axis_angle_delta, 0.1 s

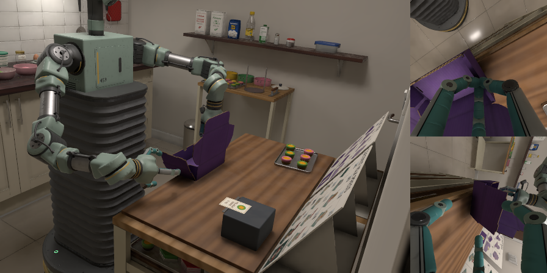R 533 -192 901, 0 93 -37, 37 34 86, 98, tips 0 -62 147, 48 28 147, -46 27 147. L 536 117 900, 2 0 -100, 1 100 0, 0, tips 0 7 143, 5 -2 140, -5 -2 141. Base. Camera 1183 -1055 1454, -47 81 -37, 85 53 8

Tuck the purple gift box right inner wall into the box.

right position: 0.1 0.3 -0.7; rotation: -0.13 -0.93 0.35 8.6; gripper: 7.9; thumb: 0.0 0.8 0.0; index: -1.0 -0.6 0.0; middle: 1.0 -0.6 0.0
left position: -0.3 0.1 -2.3; rotation: -0.06 1.00 0.00 1.2; gripper: 2.1; thumb: 0.0 -2.1 -1.4; index: -2.4 1.2 -1.9; middle: 2.4 1.3 -1.9
base: 0.0 0.0 0.0
